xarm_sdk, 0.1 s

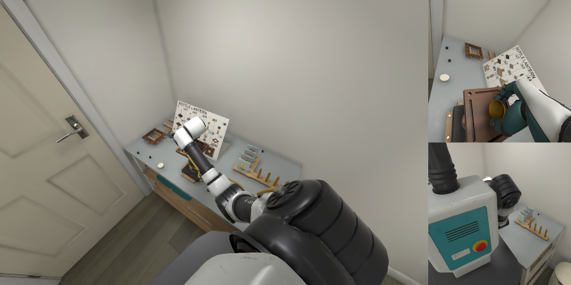R 549 -333 970, 0 0 -100, 91 -41 -1, 37, tips 14 20 124, 25 72 125, 6 72 125, -10 40 60, -21 39 54. Base. Head -41 46. Camera 52 -57 1559, 52 -46 -72, -66 -75 0
arm.set_servo_cartesian([549.0, -333.1, 970.3, -179.7, 0.0, 65.8])
arm.set_gripper_position(330)
arm.move_thumb(14.3, 19.8, 124.5)
arm.move_index(24.8, 72.0, 125.3)
arm.move_middle(6.3, 72.1, 125.2)
arm.move_ring(-9.5, 39.8, 60.0)
arm.move_little(-20.6, 39.2, 54.4)
base.move(0.0, 0.0, 0.0)
head.move(-41.1, 45.9)

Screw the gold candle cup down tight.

arm.set_servo_cartesian([549.2, -333.4, 970.6, -180.1, 0.0, 46.3])
arm.set_gripper_position(201)
arm.move_thumb(18.8, 55.9, 112.3)
arm.move_index(22.0, 53.8, 120.5)
arm.move_middle(5.7, 53.4, 118.4)
arm.move_ring(-9.6, 39.9, 57.7)
arm.move_little(-20.5, 39.2, 52.9)
base.move(0.1, 0.2, 0.0)
